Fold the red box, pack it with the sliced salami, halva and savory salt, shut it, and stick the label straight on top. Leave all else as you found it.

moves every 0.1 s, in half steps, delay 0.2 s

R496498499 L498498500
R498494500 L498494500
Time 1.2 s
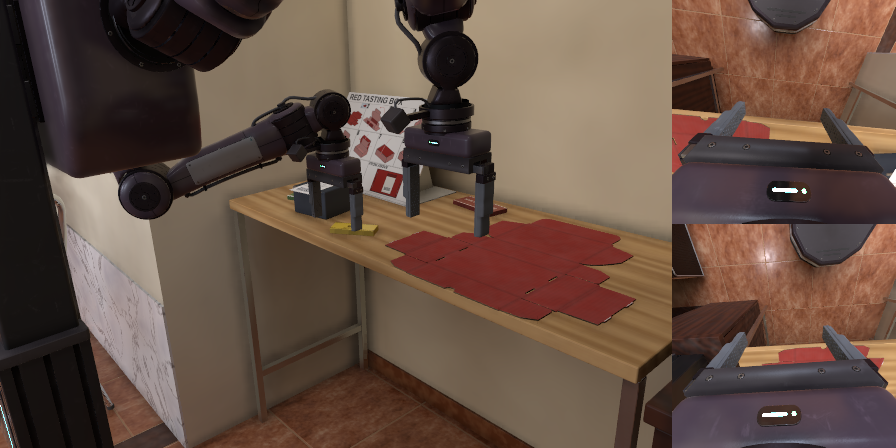C520 R535567435500600500436500576110e521470368 L496592512500600500436500577110e411566499

R498480500e501480504 L498482500e504482501
R498464501e503464505 L496466501e502464500
R496452501e501454502 L496452501e504456501
R496448499e500456502 L496448501e506456501
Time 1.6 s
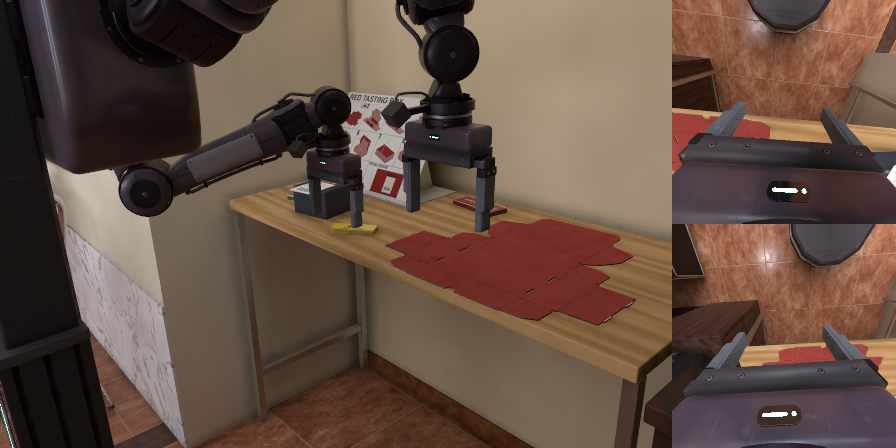C520 R536563435500600500436500576110e521467368 L496588512500600500436500577110e411563499

R496452499e500456502 L498452500e506458500
R496458499e501458504 L498458500e504458499
R498458500e503458505 L498460500e504458501
R498458500e501456504 L498458501e504458501
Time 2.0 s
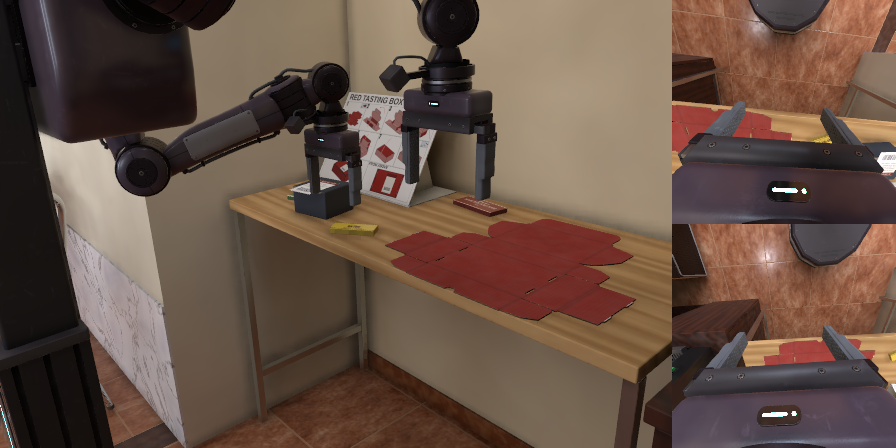C520 R535553435500600500436500576110e521457367 L496577512500600500436500577110e412554499

R496464501e503458505 L498464501e502460500
R496476501e504466507 L496478499e498466500
L496492499
hold
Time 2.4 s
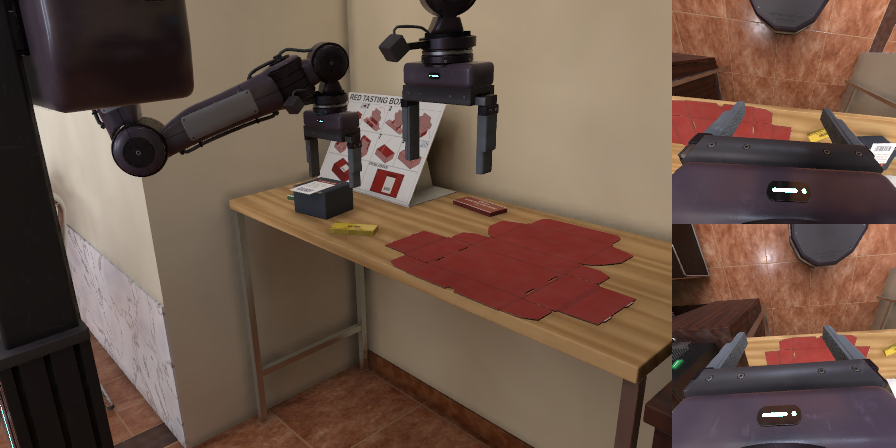C520 R535546435500600500436500576110e521449368 L496570512500600500436500577110e411545499

hold
hold
hold
hold
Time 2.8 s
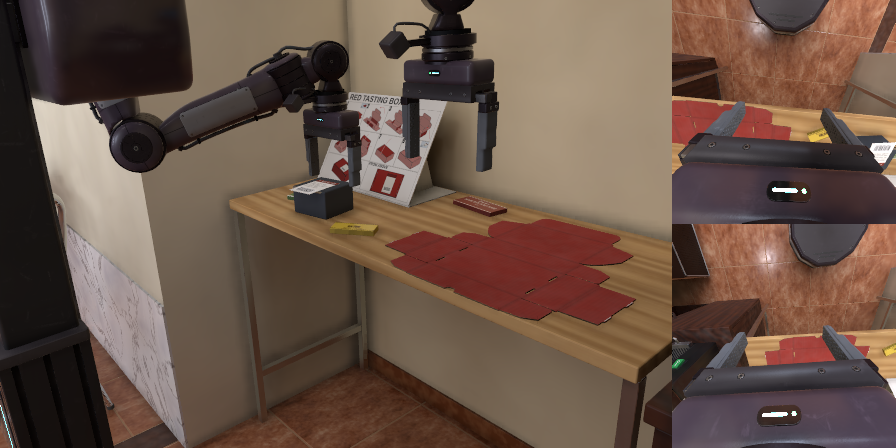C520 R536546435500600500436500576110e521449368 L496570512500600500436500577110e411545499

R498498500500498498500
R500500498500496498500
R505502495502494499500
R508504494505492497500
R510504492505488495500e496526483
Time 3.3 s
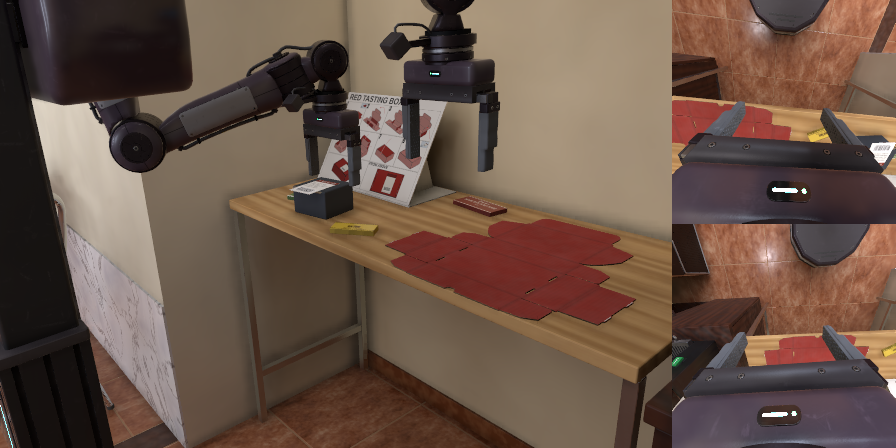C520 R536546435501600501433500575110e521450367 L496570512500600500436500577110e411545499

R513506491503484495500e497528481
R515510491503482495500e495530478
R515512489504480493500e492538475
R516516487504476493500e490542475
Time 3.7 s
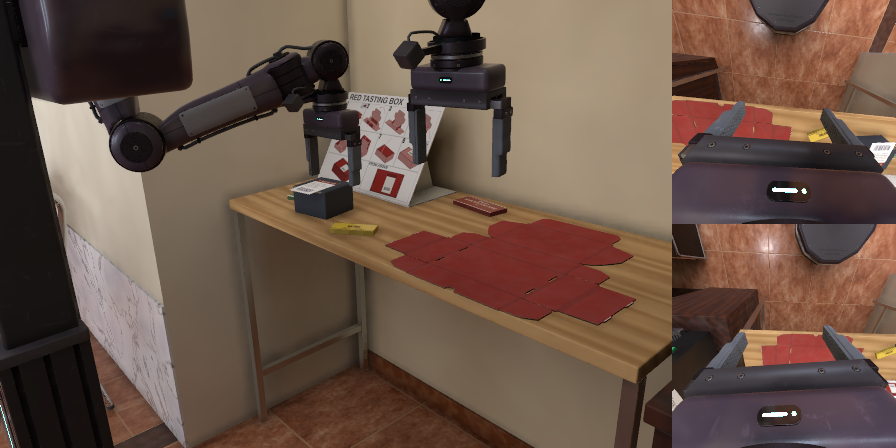C520 R540548433504600505425500566110e519456362 L496570512500600500436500577110e411545499

R514520485504474493500
R514522485504472491500
R512526486502468490500
R509532490503466488500
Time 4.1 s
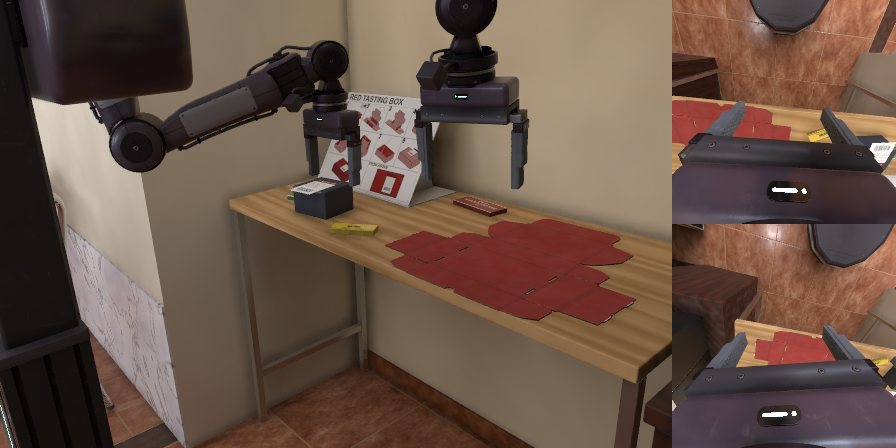C520 R544553430508599510414502550110e516468355 L496570512500600500436500577110e411545499

R510534501505468487500
R513534516510476484500e470580486
R519530532516486479500e465588491
R526524546520496476500e462588496
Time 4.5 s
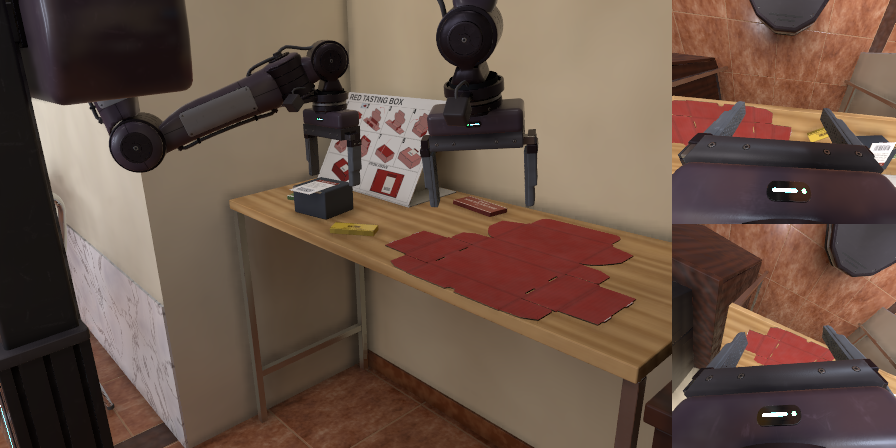C520 R547560430515597517405509530110e510485351 L496570512500600500436500577110e411545499

R531518547521506474500e456588501
R534512546519514474500e452592509
R532510537517520475500e447590515
R528510528514524477500e441588522
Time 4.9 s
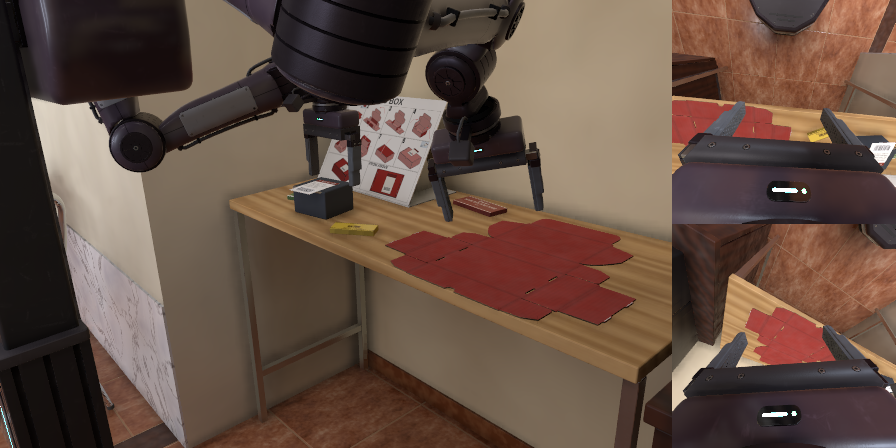C520 R555565440533590530409522534110e501505351 L496570512500600500436500577110e411545499

R522510518509526482500e439586530
R514512510505530487500e439580538
R507516504504530493500e437572544
R501522502504530499500e436568548
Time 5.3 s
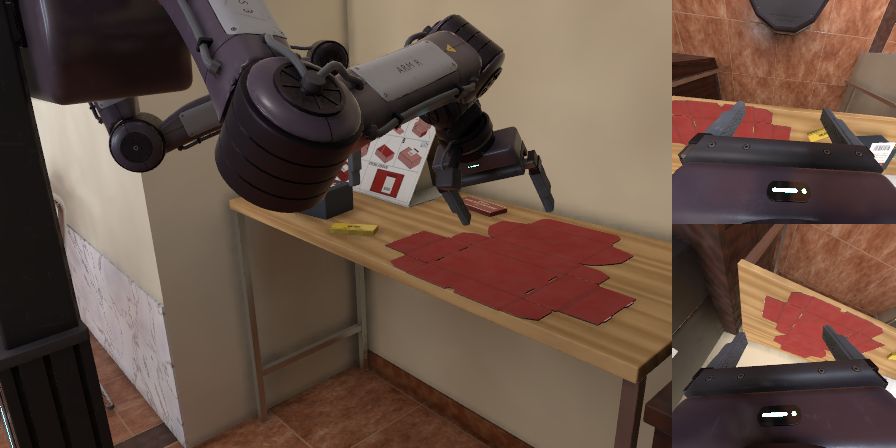C520 R560568444550582528421530553110e488523358 L496570512500600500436500577110e411545499

R499522504507528504500e437560552
R496524507511524507500e438552557
R496524509515522508500e442544558
R494526509514520510500e444538560
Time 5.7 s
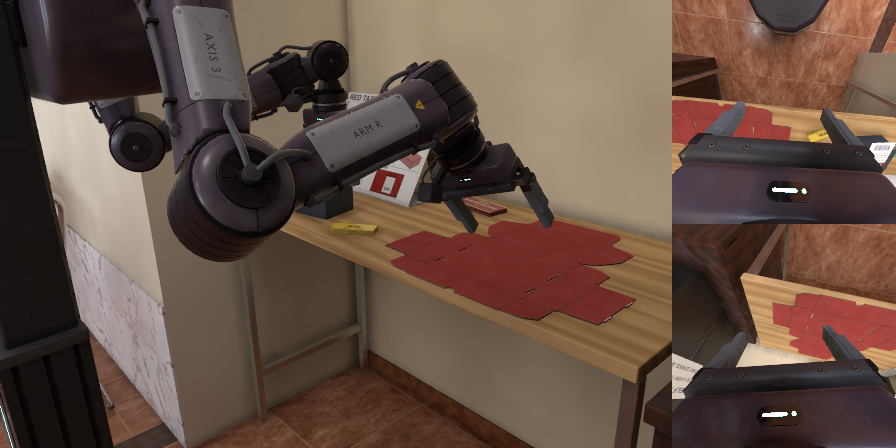C520 R561574445553582521433525570110e473537370 L496570512500600500436500577110e411545499

R490530508512518511500e447532561
R486532507512518511500e450524559
R480534507511516513500e453520556
R477532509509514513500e459514556
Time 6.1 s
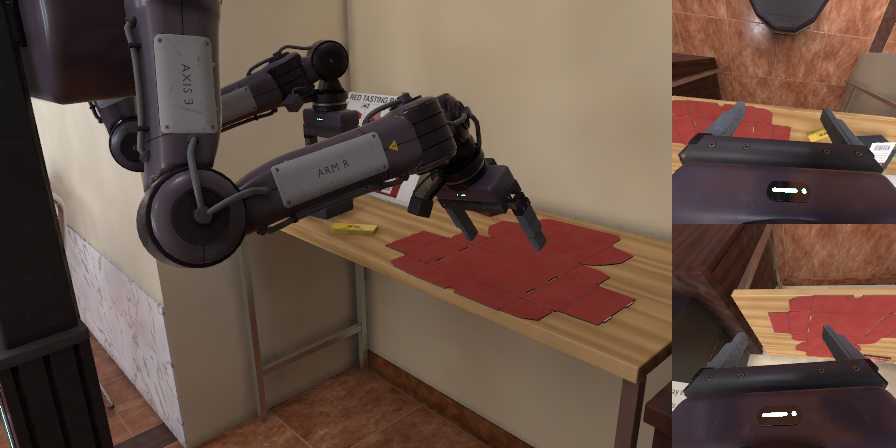C520 R559581447548585522442512581110e461544383 L496570512500600500436500577110e411545499

R475532510507514512500e462510552
R471530509507512512500e465506549
R471528509507510512500e470502544
R473526510505508512500e478500540
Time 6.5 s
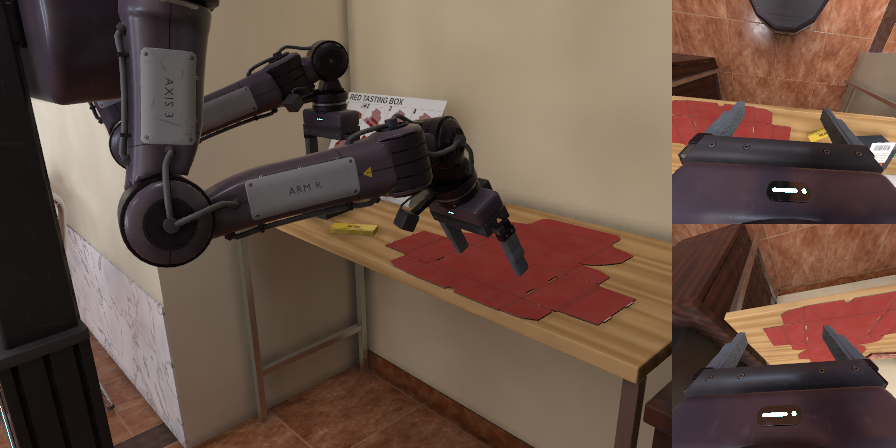C520 R554589449542588523450501587110e451546395 L496570512500600500436500577110e411545499

R473522510503506511500e481500534
R475518510504506509500e484500529
R479514509504504507500e488498524
R484510506503504505500e491498518
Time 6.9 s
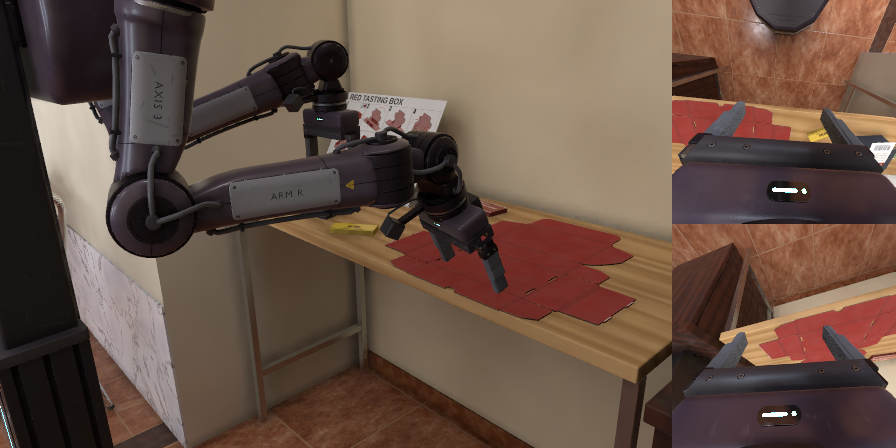C520 R548594451535590525455493589110e445546403 L496570512500600500436500577110e411545499

R489506503501502504500
hold
hold
hold
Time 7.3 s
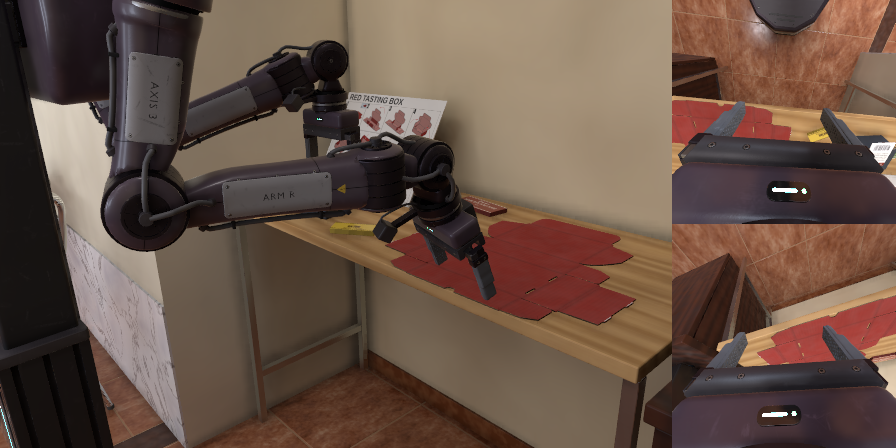C520 R546596452533591525457490590110e444546406 L496570512500600500436500577110e411545499

R496498501
hold
R498498500e509502490
Re510502486
hold
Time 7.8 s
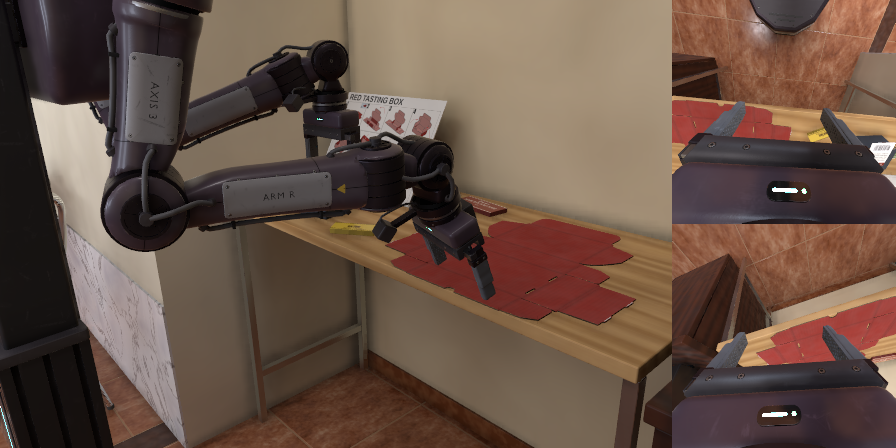C520 R546596452533591525457491590110e444546405 L496570512500600500436500577110e411545499

hold
hold
B501499501
B507493505
B516485512
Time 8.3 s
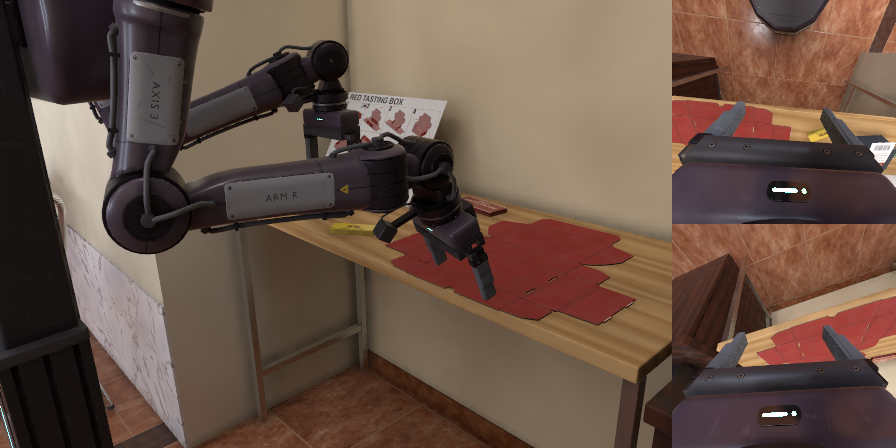C520 R546596452533591525457491590110e445546404 L496570512500600500436500577110e412545499

B525476518
B532469524
B539463528
B543460531
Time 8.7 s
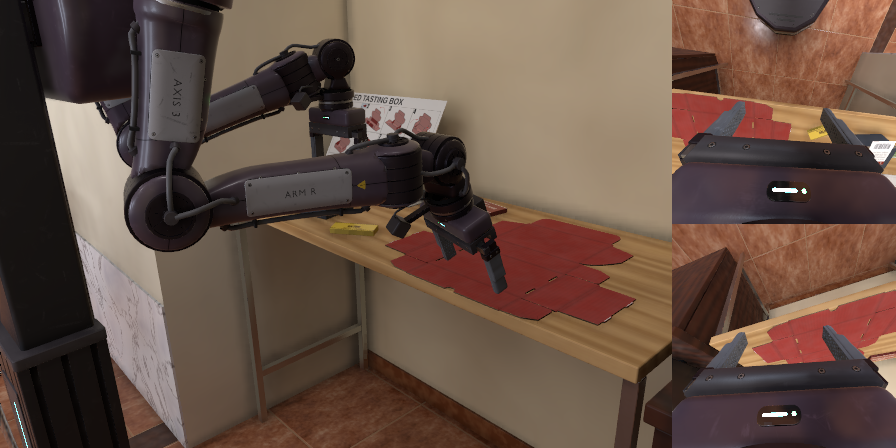C520 R556595457532591527453491588110e461546405 L503570515500600500433500574110e423545498

B545458533
B545458534
B543460532
B540463529
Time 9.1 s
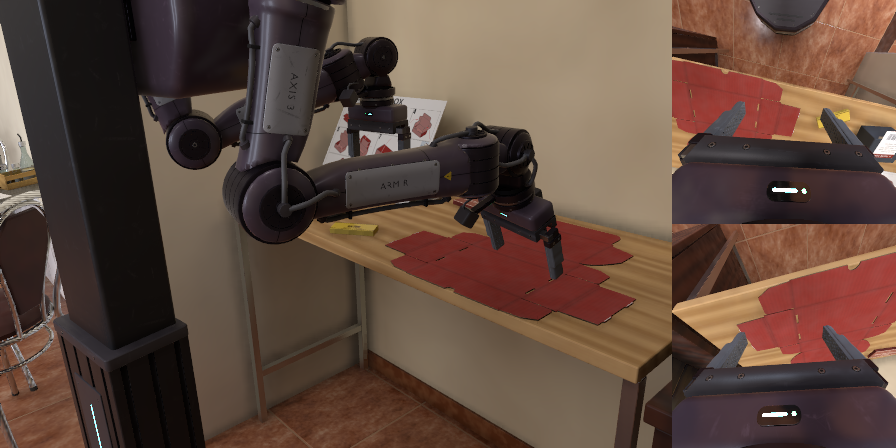C520 R581596470529591530445490583110e491546409 L523570523500600500426500567110e443545498

B534468524
B526475519
B517483513
B508492507
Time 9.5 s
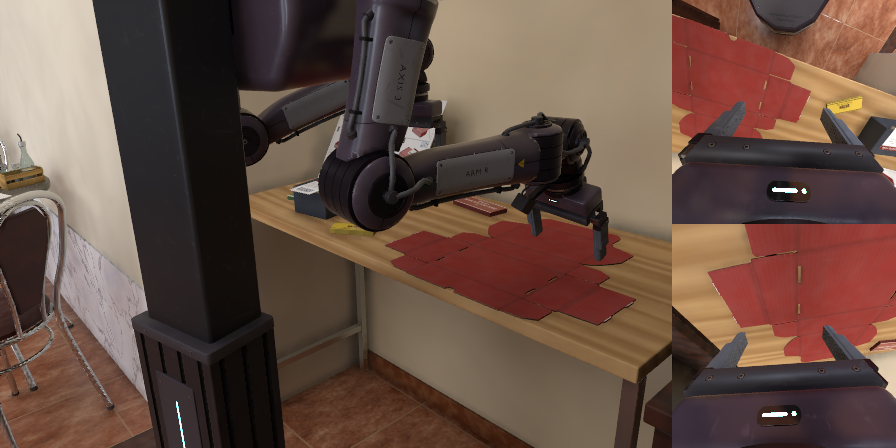C520 R601596483526591532438490578110e513546414 L539570531499600500420500560110e459545499

hold
hold
hold
hold
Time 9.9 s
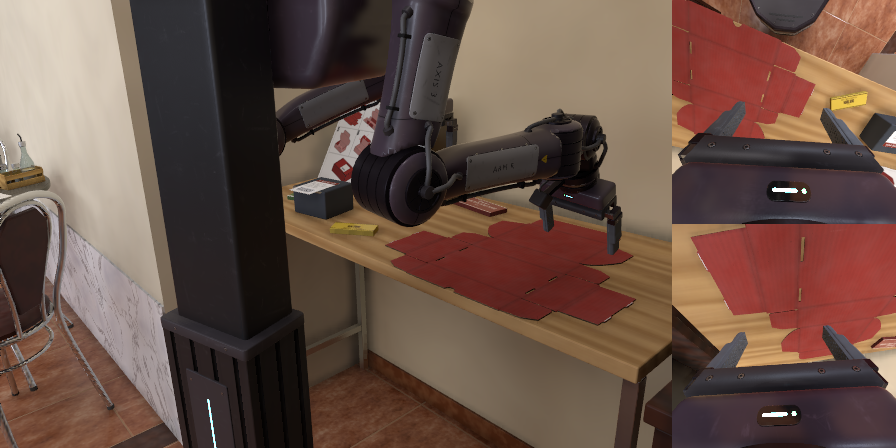C520 R603596486526591532437491577110e516546415 L540570533500600500419500559110e461545499

hold
hold
hold
hold
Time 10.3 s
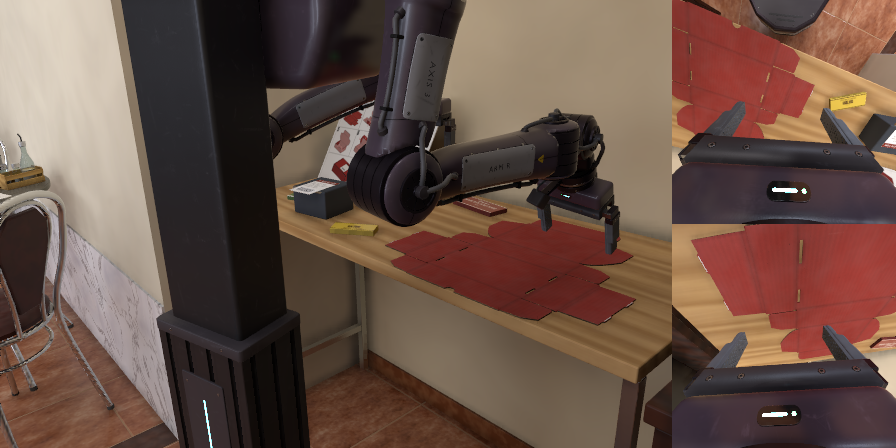C520 R604596486526591532437490577110e517546416 L541570533500600500419500559110e462545500

hold
R497498495500500500484 L514538503507504489500
R500498494500502500467 L533576508516510477495
R500498492 L533584515519512474500
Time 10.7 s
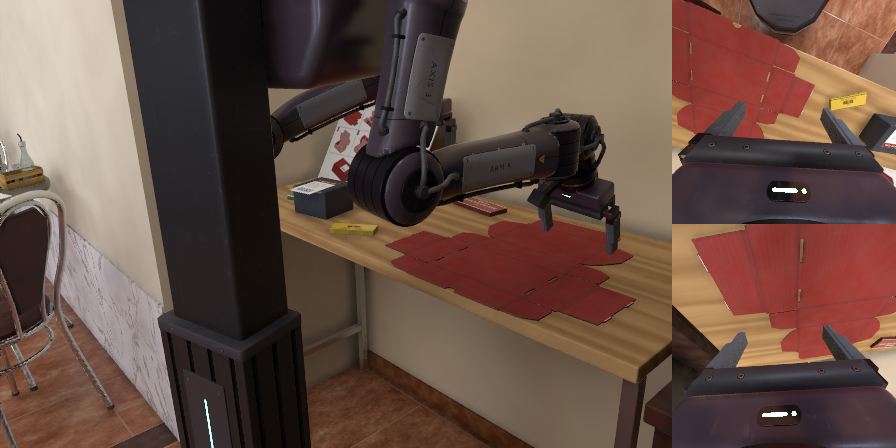C520 R604596486526591533437491577110e516546416 L541571533501600501419500559110e460545499

R498498491500500500460 L530576522517514473460
R496498493500500500460 L525568523517518475460
R498498493500502500460 L523556524516520477460
R498500491500502500460 L523536539516518477460
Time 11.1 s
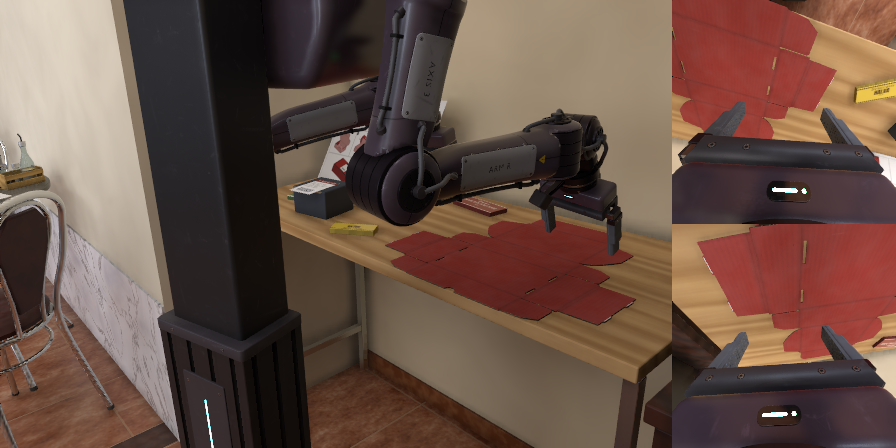C520 R604596484526591532437490577092e515546416 L549589537520597512426507567104e453547497

R498500491500500498474 L521518549514516479462
R499498496500500498500 L512506534508512485500
hold
hold
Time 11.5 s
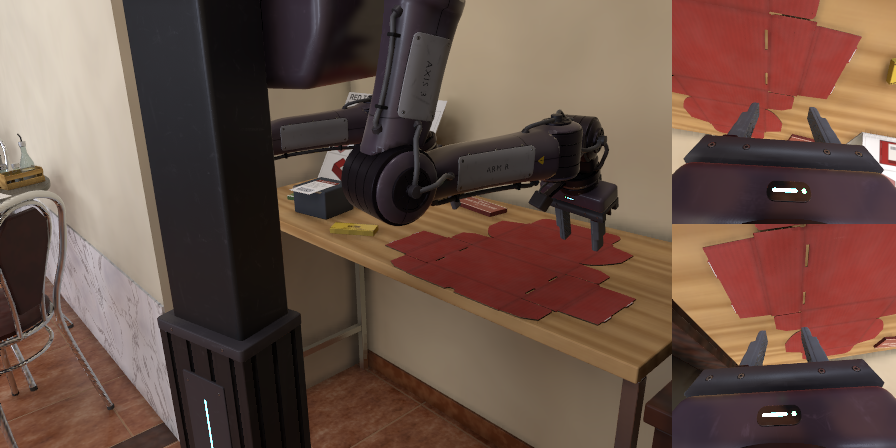C520 R604596483526591532438491578045e514545415 L554596545536592518437509577070e452547496

hold
hold
hold
hold
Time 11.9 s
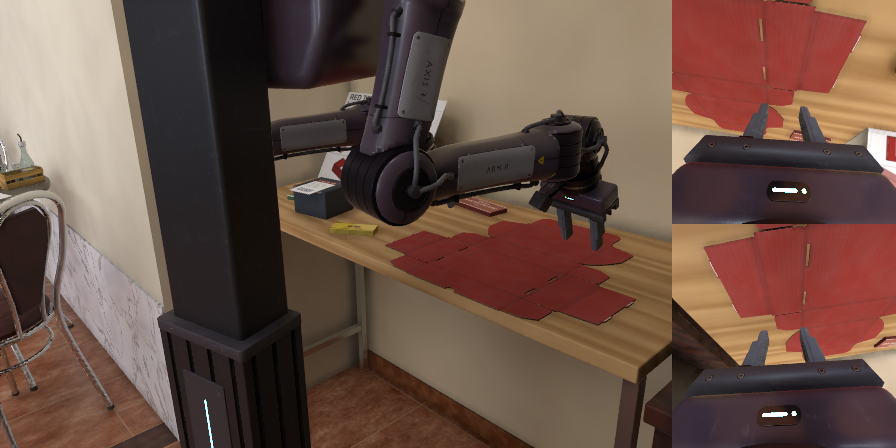C520 R604596483527591532438491578045e514545415 L554596546537591518438510578044e451547496

hold
R496496499 L496498501
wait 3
R515524512 L515524514
R534548529 L534548529
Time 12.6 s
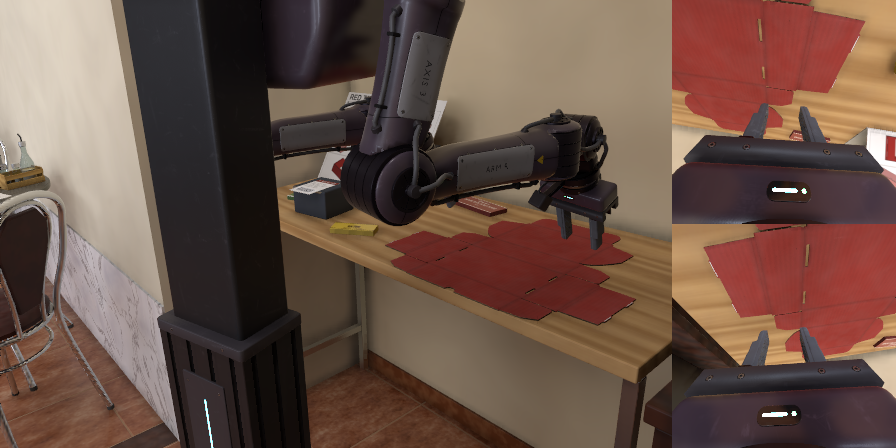C520 R604596483527591532438491578045e514545415 L554596546537591518438510578044e451547496

R543556536 L543556534
R541556535 L543554534
R539554533 L539554535
R534550529 L533550531
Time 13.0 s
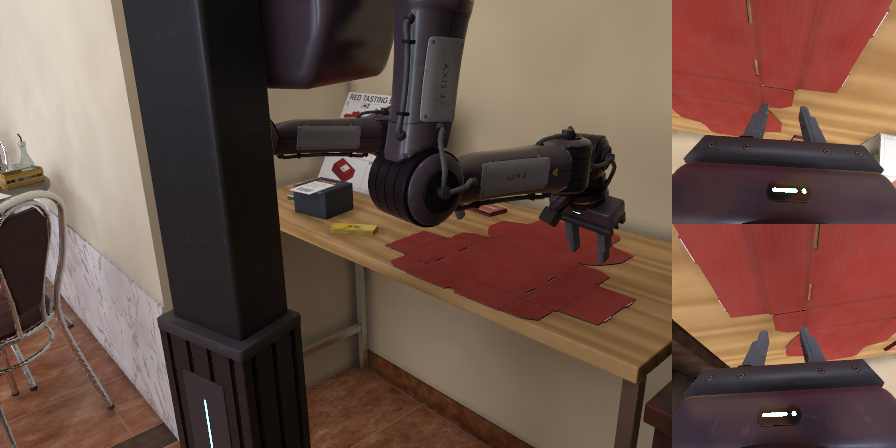C520 R613608490526591532438491578045e526548419 L563608553537591518438510578044e462544502

R518538517 L520538518
R503526505 L503526505
R496514499 L497516497
R496506499 L497508497
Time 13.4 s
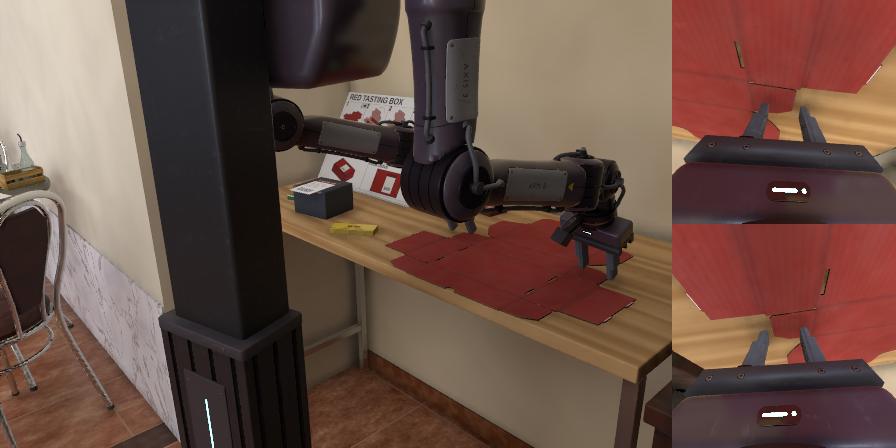C520 R618617494526591532438491578045e533548422 L568617557537591518438510578044e470540507

R498506500 L498506500
R498506501 L498508500
R498508501
hold
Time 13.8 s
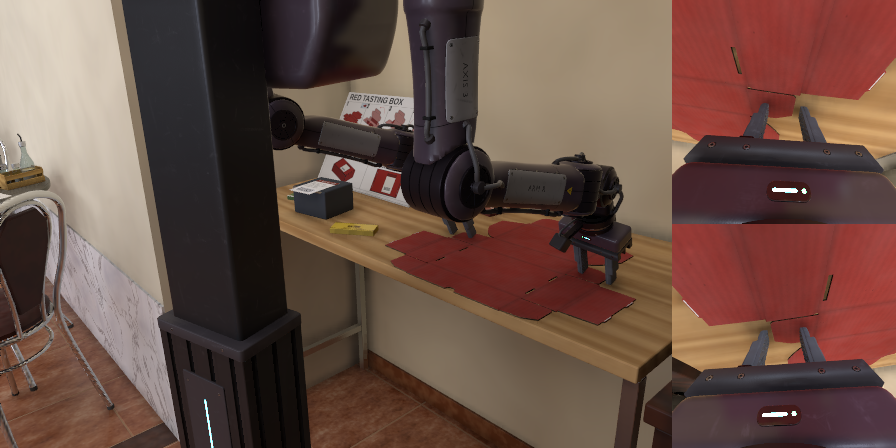C520 R617618494527591532438491578044e533548422 L568618557538591519438509578044e471540507

hold
Re509500498
Re522500485
Re531498475
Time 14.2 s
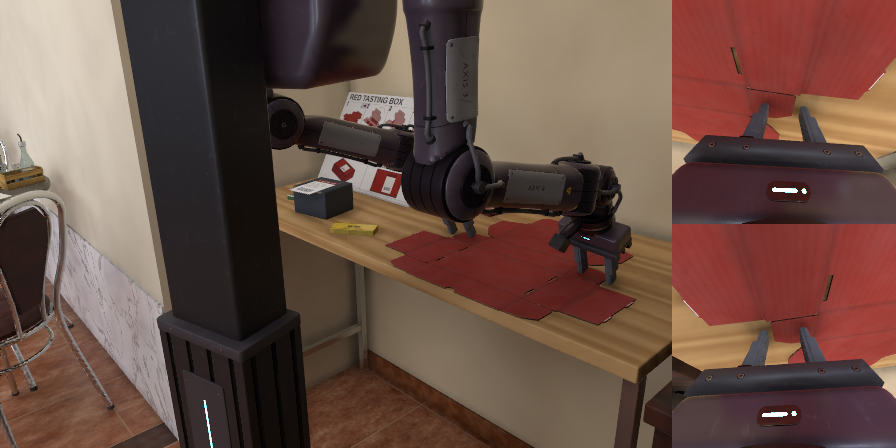C520 R617618494528591532438491578045e534548421 L568618557537591519438509578044e471540507

Re536496472
R497506503e533496477 L501508496
R492506508e522498487 L504506491
R488504514e511498497 L510504486e504496507
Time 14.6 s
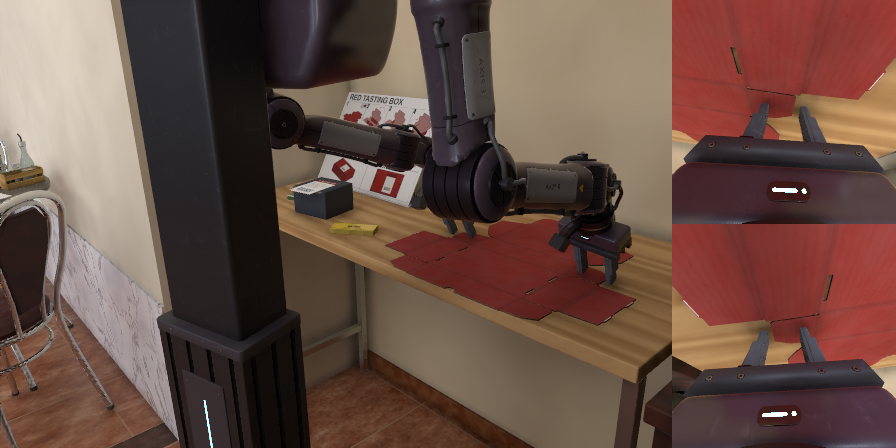C520 R617618494527591531438492578045e541547415 L568618557537591519438509578045e471540508

R485502517e503500503 L511502482e502496509
R486496515e499500506 L508496485e501498504
R489482512e497500505 L507484487
R486470513505498503500e490502508 L510470486497500495500
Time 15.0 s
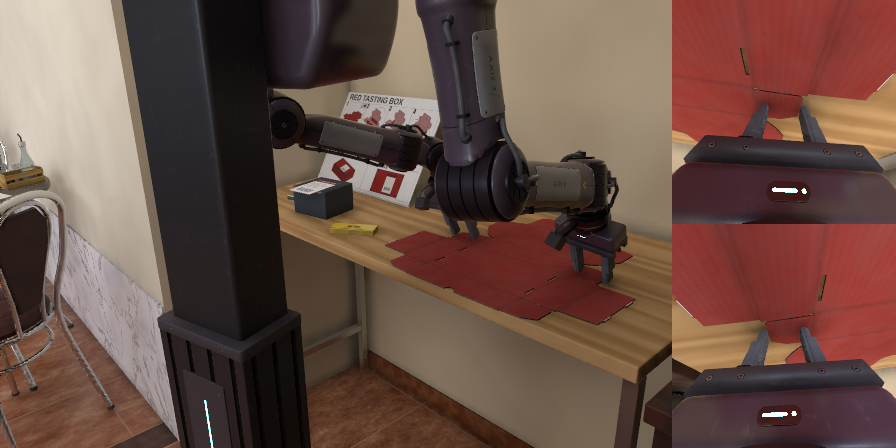C520 R616618496527591531439492578046e542547414 L569618556536591520437508578046e471540509

R480466515511498507500 L511464482492502492500
R477468517515498512500 L512466478485502488500
R476472521520498518500 L515470475480502482500e502500490
R475476527522498518500 L518476471476502481500e503500497
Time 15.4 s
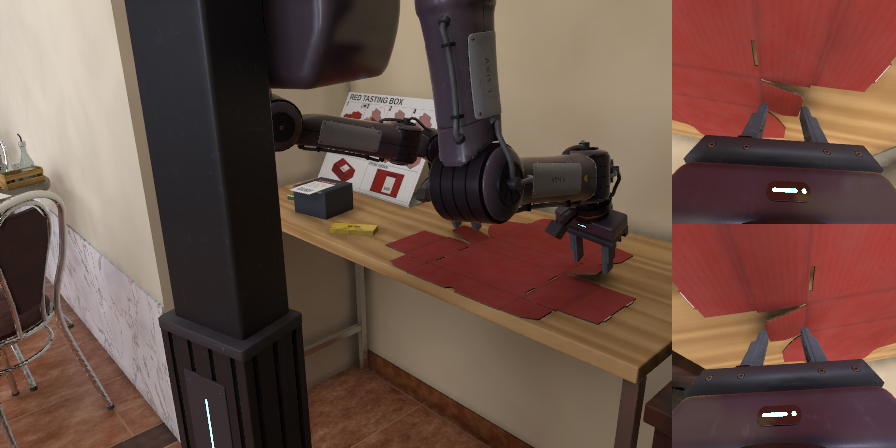C520 R616611497524590536439486578047e539547416 L570611555540590516437514577047e469541507

R470482529522498518500 L521480466476502481507e507500498
R466486535522496520507 L524484461478502482500e509498498
R463492540520496519500 L530490456479504484500e511496499
R460502544516498517500 L533500453481504487500e514496502
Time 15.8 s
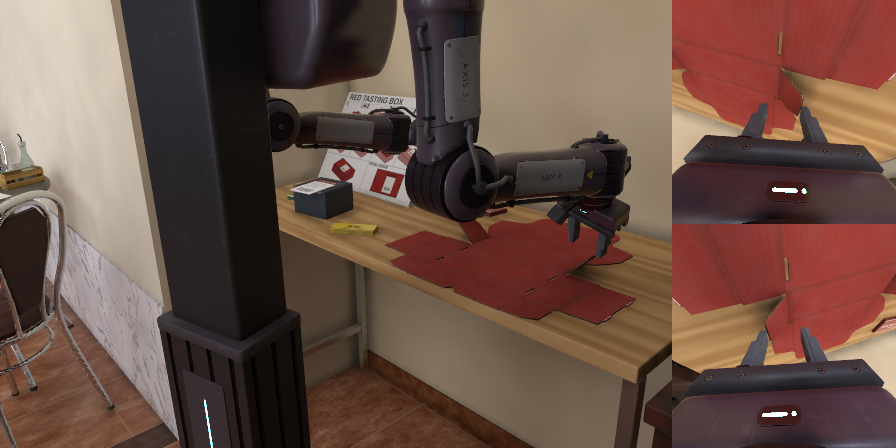C520 R613604501516586548441469575046e534548425 L573604551550586505440531574046e468541507

R460512544511498513500 L533512453484502492500e512496503
R463524542506498510500 L530524454e511494507
R466534535 L527534459e510494509
R472540530 L520540468496500501500e510494509
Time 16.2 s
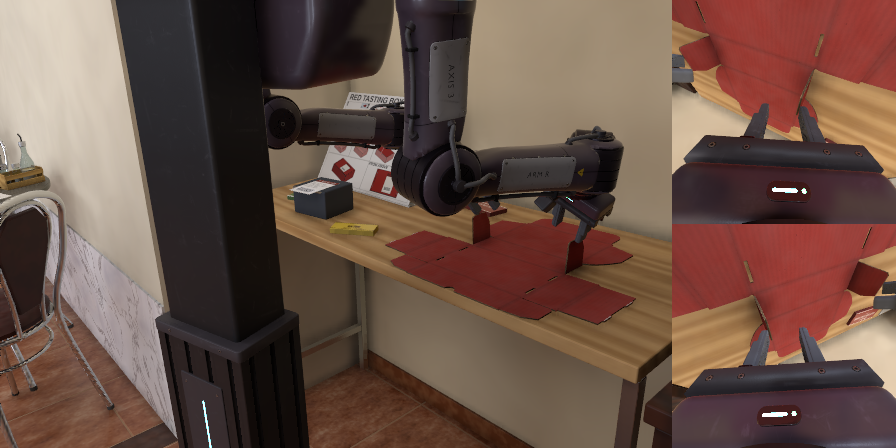C520 R606600509510583555442459571042e531548430 L580600542557582497444541572042e471540508

R478526531 L523528473e515490508
R478518521 L517518473e516486508
R476524513 L506524475e516488510
R483526508 L502526482e518488509
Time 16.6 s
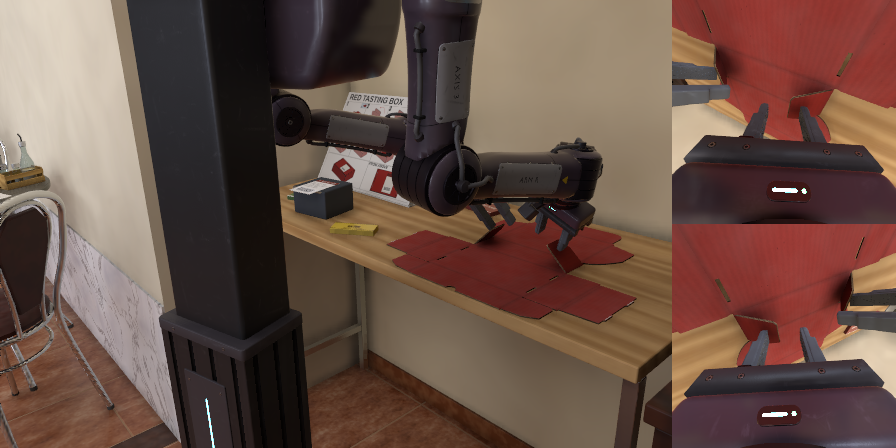C520 R601608516508583555443458571045e530548429 L585608537556583496443542571044e473538510

R490528506 L502526492e520486509
R497522505 L501522496e518488511
R498514501 L500514498
R496492501 L499492498501500502500
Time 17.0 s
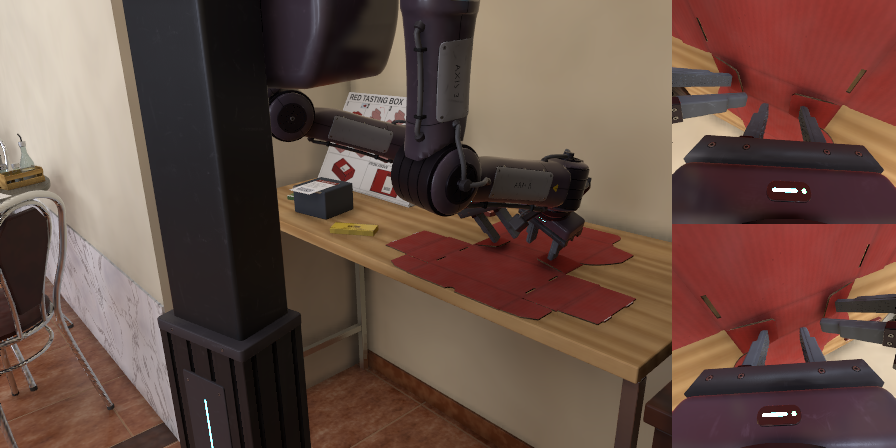C520 R599613517508583555443458571044e531548429 L586614534556583496443542571044e476536511

R498448501495500497500 L499448498505500505500
R489418487491500494500 L483420494509500506500
R462436453490500491500 L444436477510500509500
R443468424488500491500 L410468465512500509500
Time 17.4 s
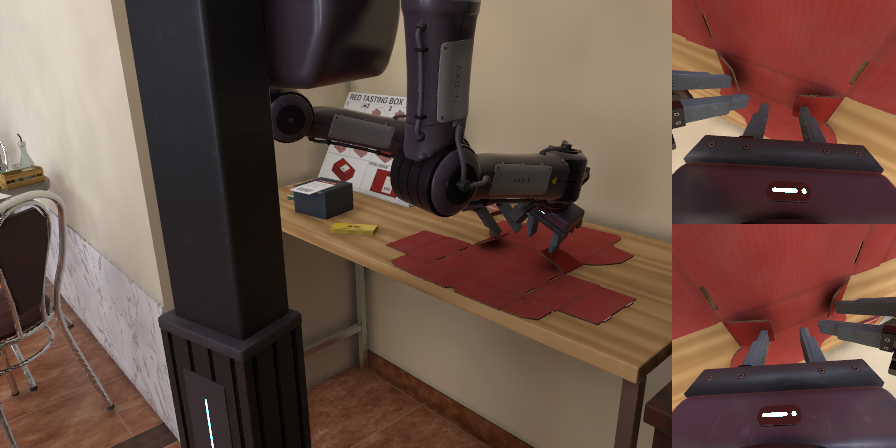C520 R599604517510585552442462573045e528548427 L586605534553585499442537572044e472539510

R447486408488500491500 L397486468512500509500
R458498405488500491500 L396498480512500509500
R471510404488500491500 L399510493512500509500
R478516401488500491500 L397516501510500511500
